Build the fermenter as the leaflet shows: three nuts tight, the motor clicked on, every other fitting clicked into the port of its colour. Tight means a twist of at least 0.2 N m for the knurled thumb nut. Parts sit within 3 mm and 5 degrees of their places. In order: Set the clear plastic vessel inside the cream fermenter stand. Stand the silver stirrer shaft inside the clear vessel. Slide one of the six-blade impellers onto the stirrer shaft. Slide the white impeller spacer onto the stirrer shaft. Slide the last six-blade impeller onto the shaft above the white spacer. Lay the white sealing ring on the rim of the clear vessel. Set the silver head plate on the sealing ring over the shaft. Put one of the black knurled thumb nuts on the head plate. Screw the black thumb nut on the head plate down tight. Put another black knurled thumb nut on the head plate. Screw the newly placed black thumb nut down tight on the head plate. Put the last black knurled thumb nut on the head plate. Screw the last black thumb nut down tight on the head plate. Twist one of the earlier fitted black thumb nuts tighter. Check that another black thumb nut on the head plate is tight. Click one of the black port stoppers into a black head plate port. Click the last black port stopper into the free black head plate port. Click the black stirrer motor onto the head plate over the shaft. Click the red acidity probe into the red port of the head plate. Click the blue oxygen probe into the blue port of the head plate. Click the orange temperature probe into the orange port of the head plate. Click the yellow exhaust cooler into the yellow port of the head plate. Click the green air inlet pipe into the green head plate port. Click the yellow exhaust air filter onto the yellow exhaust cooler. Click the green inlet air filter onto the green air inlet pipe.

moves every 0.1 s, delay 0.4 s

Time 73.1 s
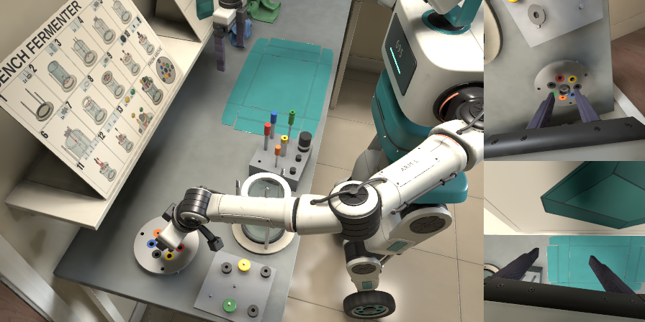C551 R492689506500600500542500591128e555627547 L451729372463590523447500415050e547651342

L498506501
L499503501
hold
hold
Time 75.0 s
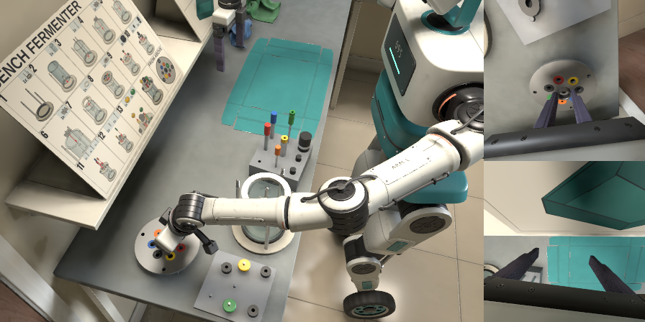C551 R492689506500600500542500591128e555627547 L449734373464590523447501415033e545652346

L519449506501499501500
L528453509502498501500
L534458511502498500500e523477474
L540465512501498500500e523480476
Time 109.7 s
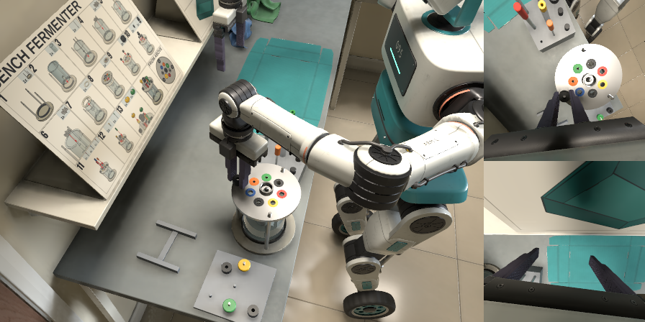C551 R492689506500600500542500591128e555627547 L497698393499600500560500420025e550624340

L500500500499554500500
L500500501499554500500
L500500501499553500500
L500500501499553500500
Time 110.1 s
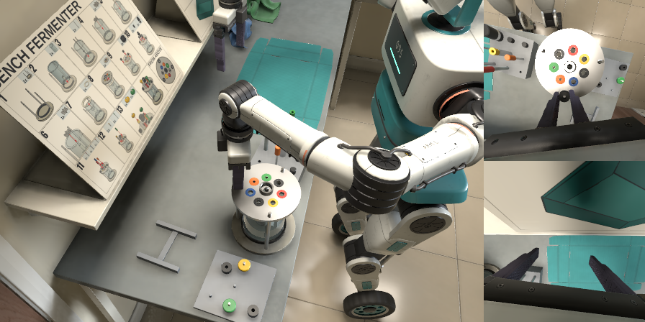C551 R492689506500600500542500591128e555627547 L497698393499600500483500401025e550626339

L500500501499554500500e499501501
L500500501499554500500
L500500501499554500500
L500500501500554500500
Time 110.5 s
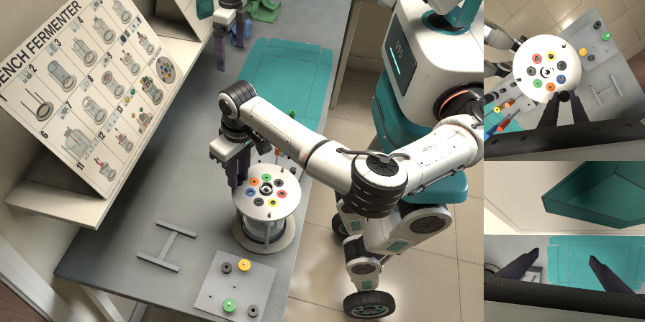C551 R492689506500600500542500591128e555627547 L497698393500600500417500444025e550628339

L500500501500554500500
L500500501500554500500e500500500
L501500501500554500500
L501500501500554500500
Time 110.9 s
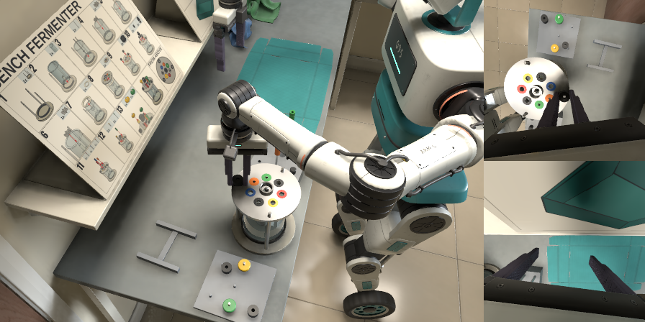C551 R492689506500600500542500591128e555627547 L497698393500600500403500523025e549630339

L501500501500554500500
L501500501500554500500
L501500501500553500500
L501500501499553500500e500501500
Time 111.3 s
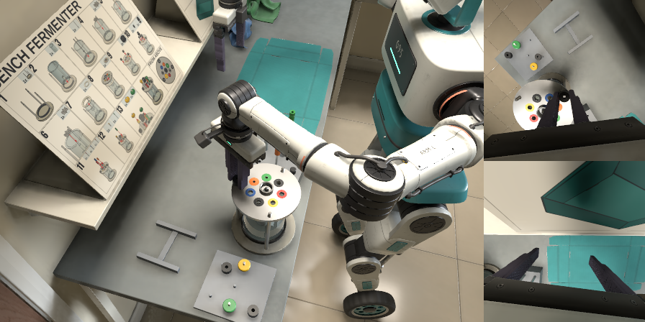C551 R492689506500600500542500591128e555627547 L497698393500600500450500587025e549630339

L501500500499550500511
L501500500500532500500
L501500500500509500500
L500500500499482500500
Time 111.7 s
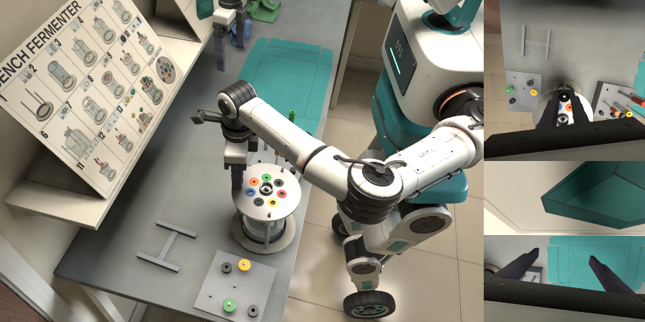C551 R492689506500600500542500591128e555627547 L496698393500600500529500596025e549632339

L500500500499460500500
L500500500500451500500e500496501
L500500500501449500500
L500500500501449500500
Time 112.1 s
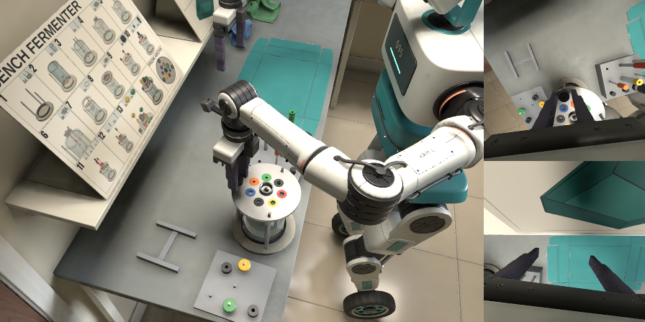C551 R492689506500600500542500591128e555627547 L497698393500600500544500590036e549632339

L500500499500450500500
L500500500500450500500e500495501
L500500500500450500500
L500500500500450500500
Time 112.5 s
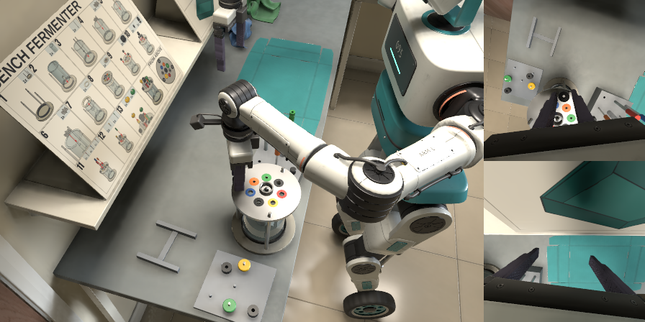C551 R492689506500600500542500591128e555627547 L497698393500600500470500595036e549631339

L500501500500449500500
L500500500500449500500
L500500500500450500500e501496500
L500500500500450501500
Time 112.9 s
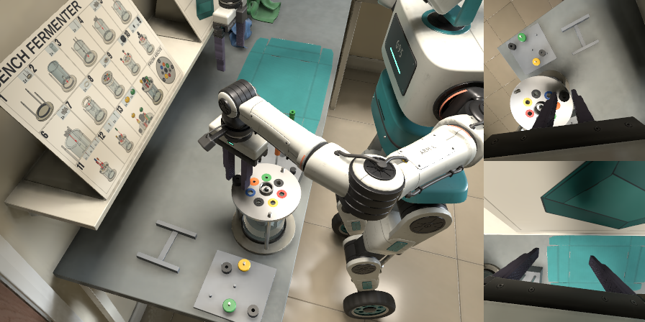C551 R492689506500600500542500591128e555627547 L497698393500600500412500548036e549630339

L500500500500453501476
L500500500501472500500
hold
hold
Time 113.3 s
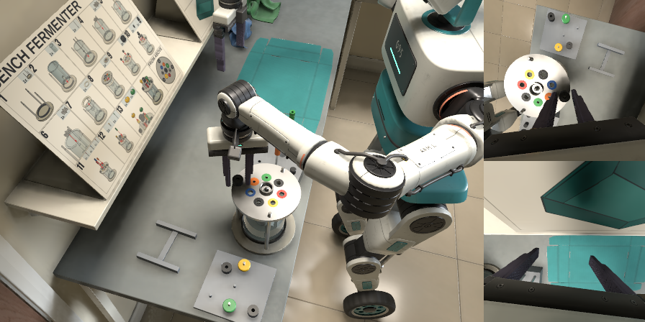C551 R492689506500600500542500591128e555627547 L497699393500600499404500474036e549628340

L500500500500500500500
hold
hold
hold
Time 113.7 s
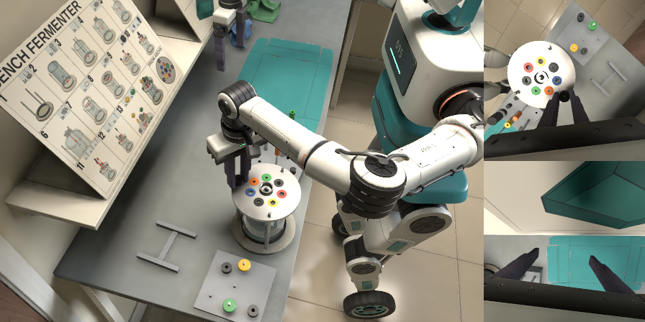C551 R492689506500600500542500591128e555627547 L497699393500600500413500451026e550628339

hold
L500500500500522500500
L500500500500543500500e500500500
L500500500500550500500
L500500500500550500500
L500500500500550500500
L500500500499550500500
L500500500499551500500
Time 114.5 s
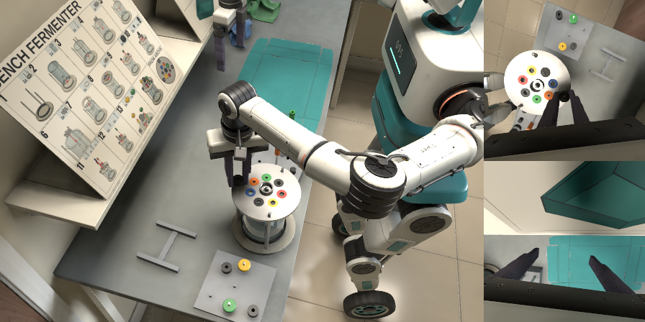C551 R492689506500600500542500591128e555627547 L497699393500600500400500499026e550629339

L500500500500551500500e500500500
L500500500500550500500
L500500500499550500500
L500500500499551500500
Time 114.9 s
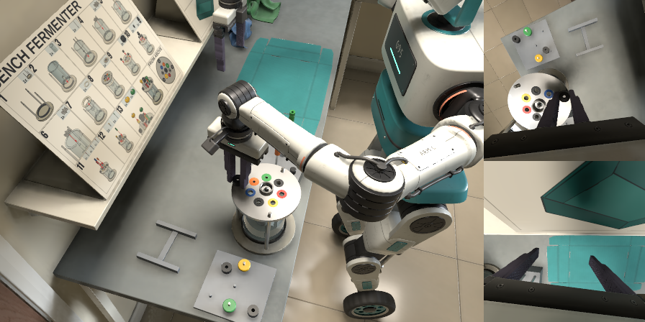C551 R492689506500600500542500591128e555627547 L497699393500600500428500569026e549631339

L500500500499551500500
L500500500499550500500
L500500500499547500500
L500500500499529500500e500497501
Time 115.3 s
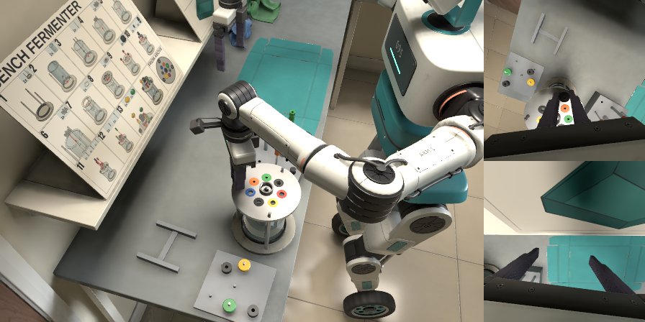C551 R492689506500600500542500591128e555627547 L497699393500600500496500600026e549632339

L500500500499510500500
hold
hold
L500500500500500500510
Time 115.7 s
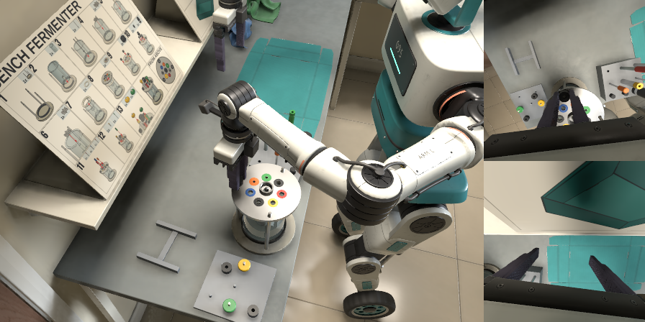C551 R492689506500600500542500591128e555627547 L497699393500600500555500583026e549632339

hold
hold
hold
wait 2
L500499500
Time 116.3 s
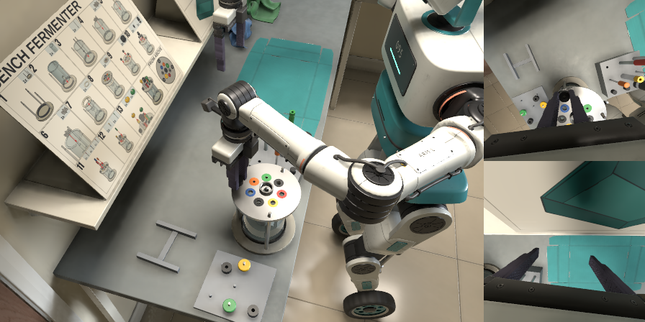C551 R492689506500600500542500591128e555627547 L497699393500600500557500582036e549632339

L500492500
L499484499
L493481493500498500500
L485484485500494500504
L479497473500487500500
L478509462500479500500
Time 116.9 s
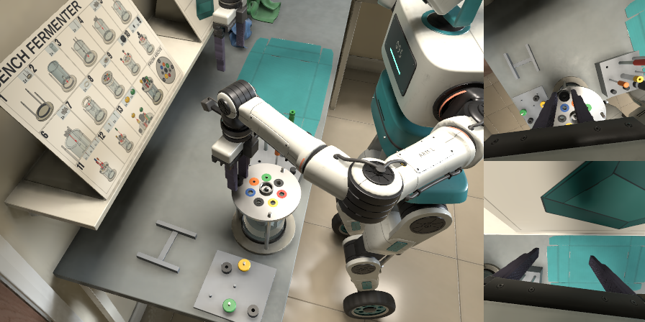C551 R492689506500600500542500591128e555627547 L497696393500600500556500583036e549630339

L484519455500473500500
L492524453499470500500
L502525453499470500500
L509525454500470501500
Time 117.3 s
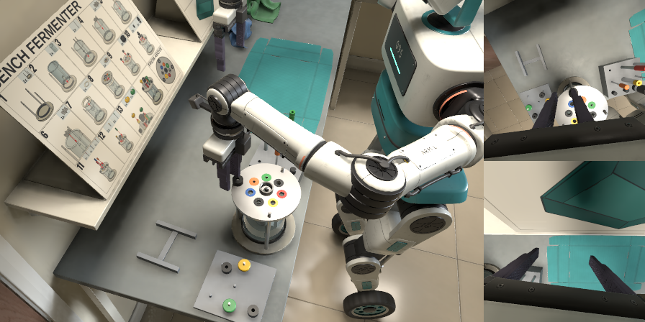C551 R492689506500600500542500591128e555627547 L490692384500600500544500590036e550630338

L514525456500470501500
L517526457500470500500
L519527458499470500500e525506478
L520528459499469500500
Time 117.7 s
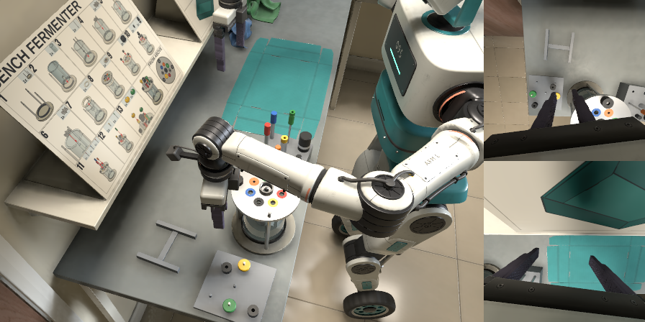C551 R492689506500600500542500591128e555627547 L487702364500600500500500600040e556636329

L521528462500470500500
L521530464500473500500
L518531470500480500500
L514529477500487500500
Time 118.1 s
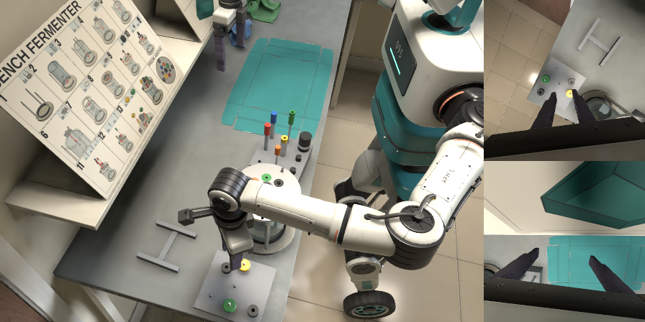C551 R492689506500600500542500591128e555627547 L495714345500600500455500589040e567639319

L508523486500493500500
L504515494
L501507499
L500502500
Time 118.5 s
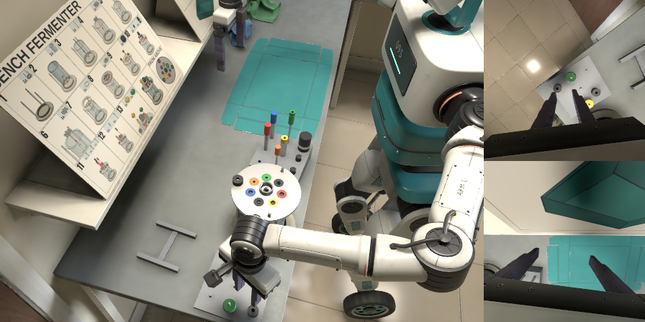C551 R492689506500600500542500591128e555627547 L503728330500600500426500568040e575644314

hold
hold
hold
hold
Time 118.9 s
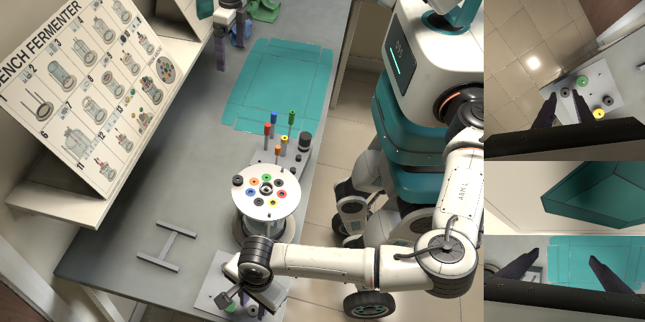C551 R492689506500600500542500591128e555627547 L505733327500600500424500565040e576645314

hold
L500506501
L500512502
L500514502
L499511501
L500509500
L500506500
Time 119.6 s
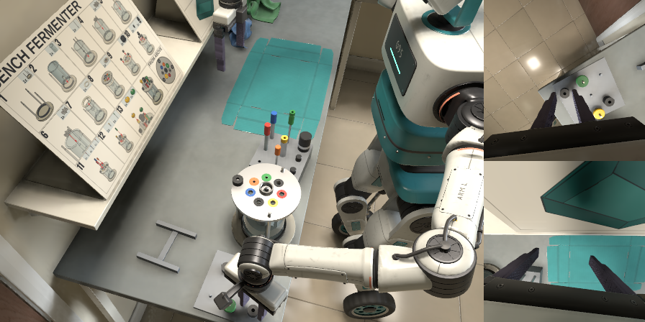C551 R492689506500600500542500591128e555627547 L505736328500600500424500565040e575646314

L500503500
hold
hold
L500500500500500500472
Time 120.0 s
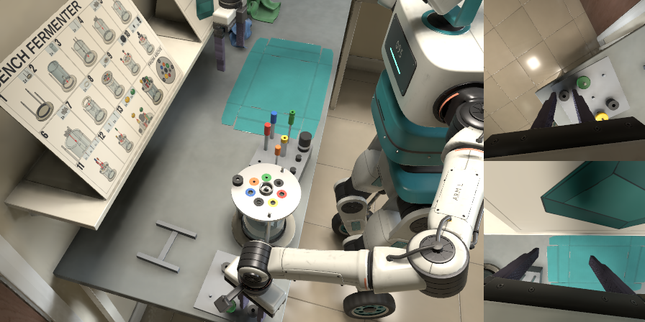C551 R492689506500600500542500591128e555627547 L505740328500600500424500565040e574647315

hold
hold
hold
hold
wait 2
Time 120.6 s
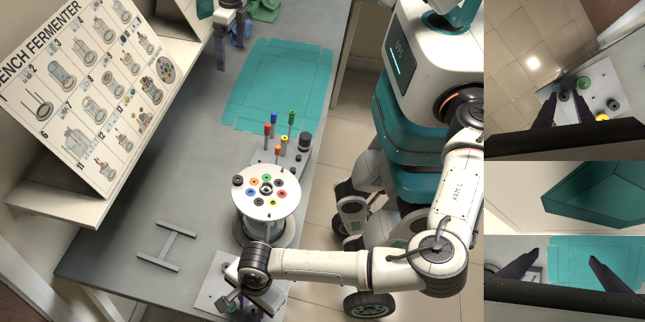C551 R492689506500600500542500591128e555627547 L505740328500600500424500565027e574647315

hold
L500491501500499500500
L501480503500497500500
L502467509500489500500
L504458515500480500500
Re500500500 L505456520500474500500e504484497
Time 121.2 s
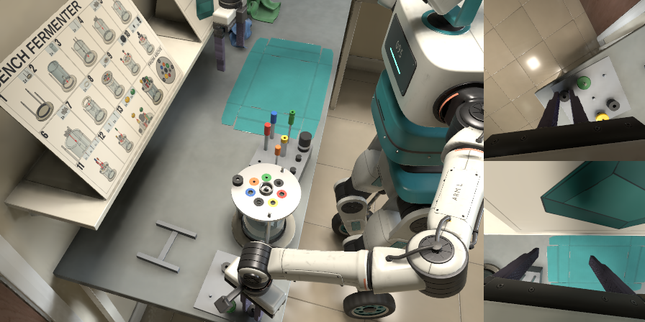C551 R492689506500600500542500591128e555627547 L505739328500600500423500564024e575647314

L506458523500470499500
L507460526500469499500
L507463529501469500500
L507465532501468500500
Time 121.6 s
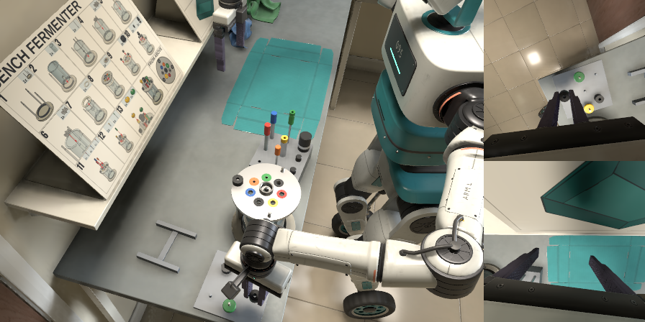C551 R492689506500600500542500591128e555627547 L506722334499600500409499542024e578641313

L508468534501468499500
L508470536500469499500
L508472537500470500500
L508477536500475500500
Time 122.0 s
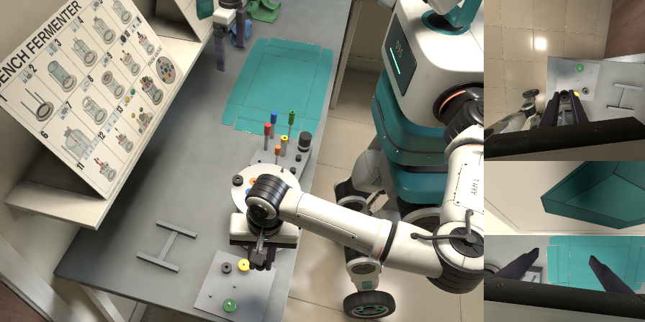C551 R492689506500600500542500591128e555627547 L510705347499600500400499495024e577637313

L507484534501482500500e488490509
L505495524501490499500e491492507
L503503513
L501504505
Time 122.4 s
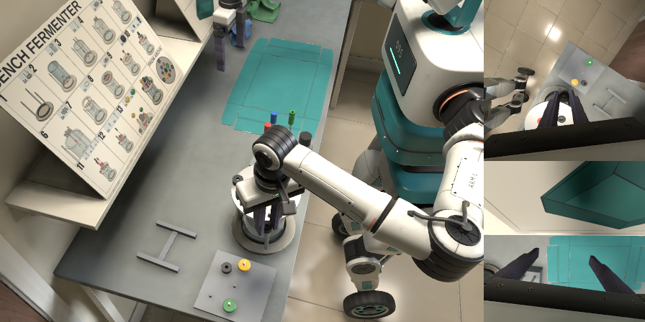C551 R492689506500600500542500591128e555627547 L514692364500600499413499451024e572633316

hold
L500501500
hold
hold
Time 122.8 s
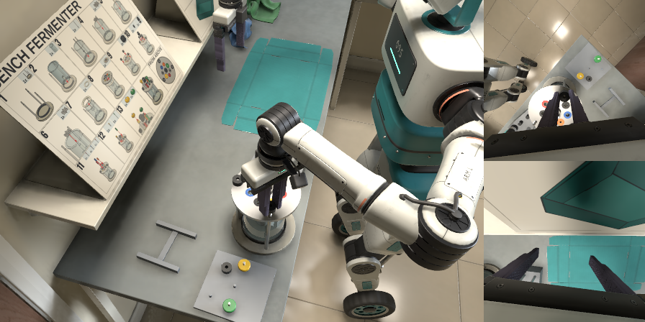C551 R492689506500600500542500591128e555627547 L515692370501600500416500446024e569631319

L500500500
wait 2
L500502500500500501500
L500503500
L500505499
L500507499
L500507500
L500506500
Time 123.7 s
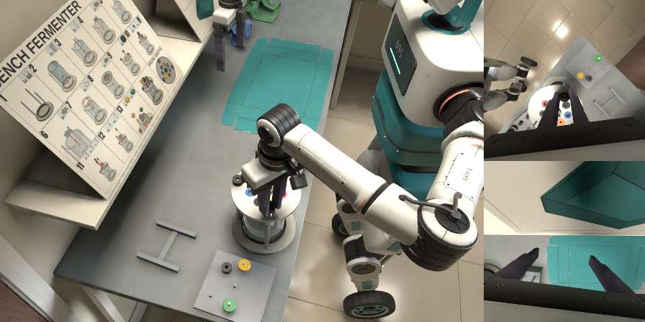C551 R492689506500600500542500591128e555627547 L515693370500600500416500446024e570631318

L500506500
hold
hold
L499505500
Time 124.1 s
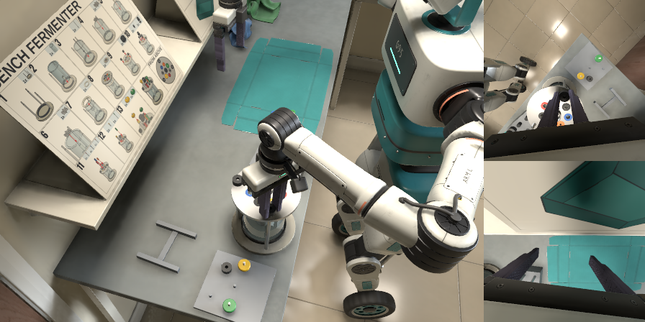C551 R492689506500600500542500591128e555627547 L515695369499600500416499446024e570632318

hold
L499501501
L499502501
L499503501
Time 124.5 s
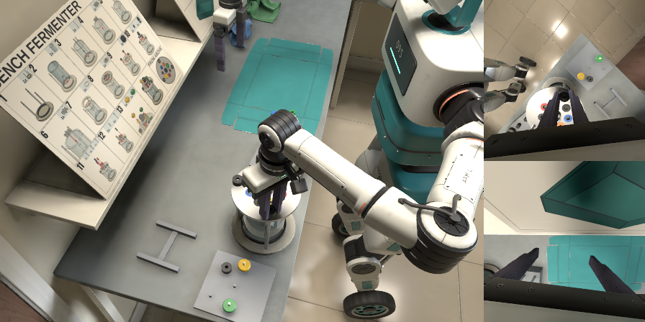C551 R492689506500600500542500591128e555627547 L515697369500600500416500446024e570632318

L499503501
L499504501
hold
hold
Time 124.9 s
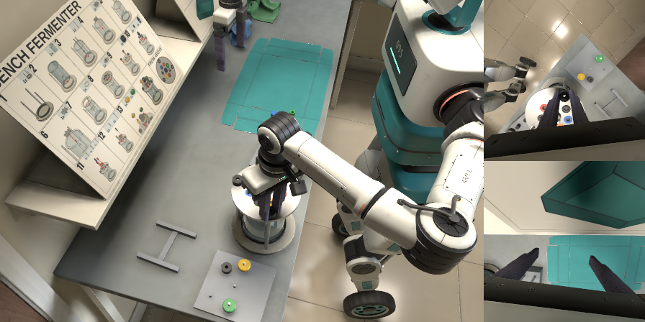C551 R492689506500600500542500591128e555627547 L515697369500600500416500446024e570632318

L500503500
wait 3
L500504500
hold
hold
L501504500
L500503499
hold
L499504499
hold
L499504500
L498504501
L499504501
hold
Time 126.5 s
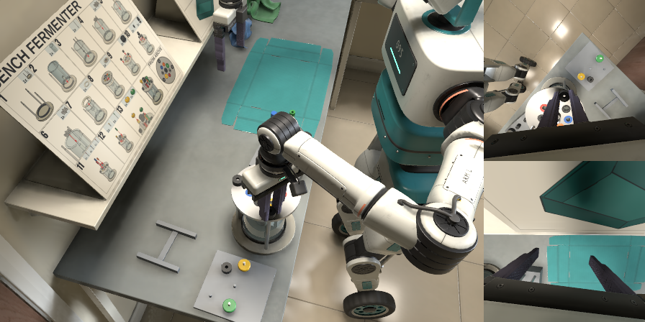C551 R492689506500600500542500591128e555627547 L515697369500600500416500446024e570633318

L500503502
hold
L501503502
hold
L502504501
hold
L502503501
L503503500
L502504499
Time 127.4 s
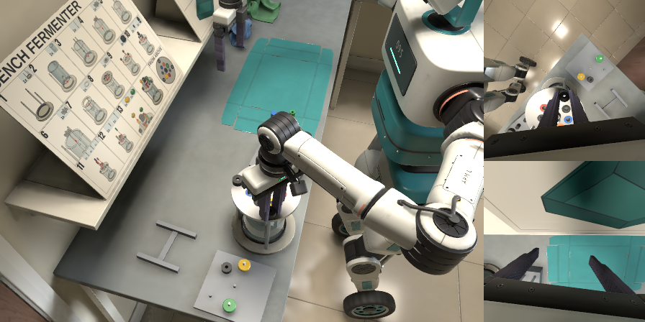C551 R492689506500600500542500591128e555627547 L515697369500600500416500446024e570633318

hold
L502504498
L501504498
L500504497
hold
L499504498
L498504497
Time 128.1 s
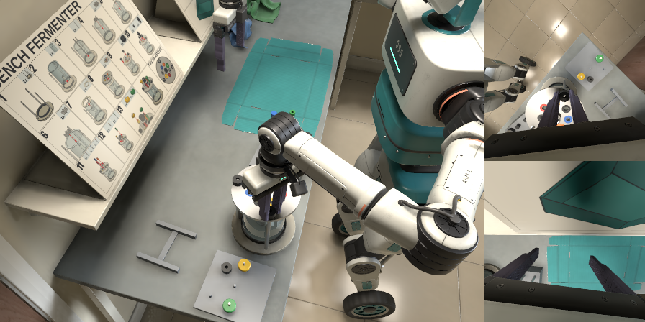C551 R492689506500600500542500591128e555627547 L515697369500600500416500446024e570633318

L497504498
hold
L497504499
L496504500
hold
L496504501
L496504503
L497504503
L498503502
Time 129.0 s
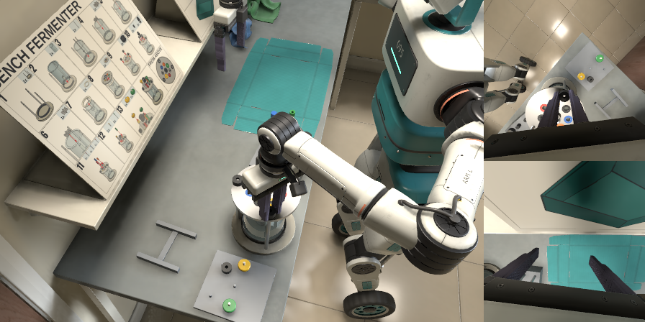C551 R493689506500600500542500591128e555627547 L515697369500600500416500446024e570633318

L500503501
L501503501
L502503500
L502503499
hold
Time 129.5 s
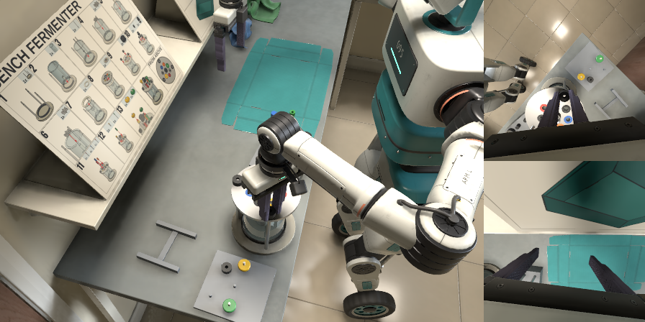C551 R492689506500600500542500591128e555627547 L515697369500600500416500446024e570633318

hold
L501504498
L502504499
L504504499
L504504498
hold
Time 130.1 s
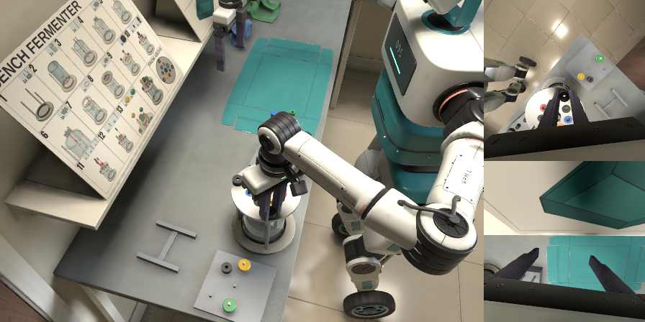C551 R492689506500600500542500591128e555627547 L515697369500600500416500446024e570633318

L505505497
L507505497
L507504496
L506505496
L504505497
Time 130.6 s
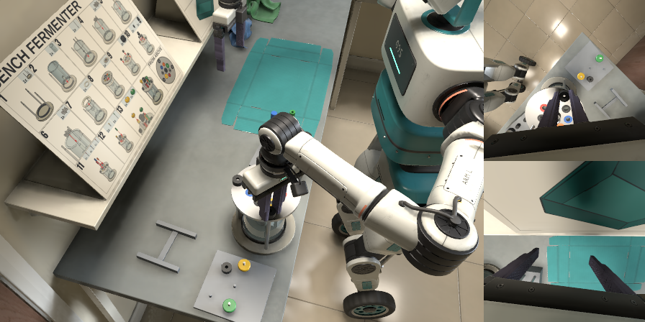C551 R492689506500600500542500591128e555627547 L515697369499600501416499446024e571633317

L502504498500499499500
L501503498
L499502499
L499502500
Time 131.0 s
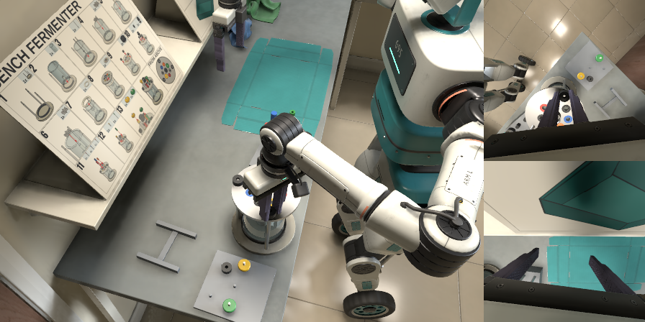C551 R492689506500600500542500591128e555627547 L515697369499600501416499446024e571633317

L498502500
L498503500
L499504500500501499500
hold
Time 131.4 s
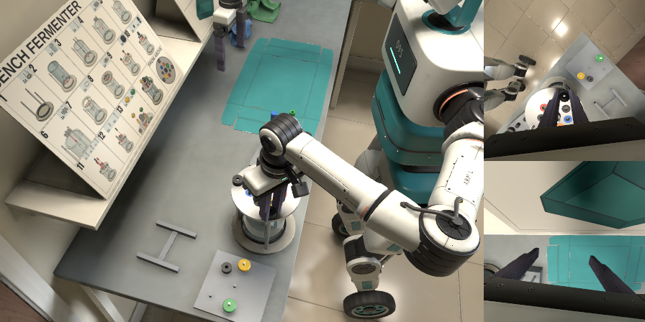C551 R492689506500600500542500591128e555627547 L515697369499600501416500445024e571633317

hold
L498503499
L498504498
L498503497
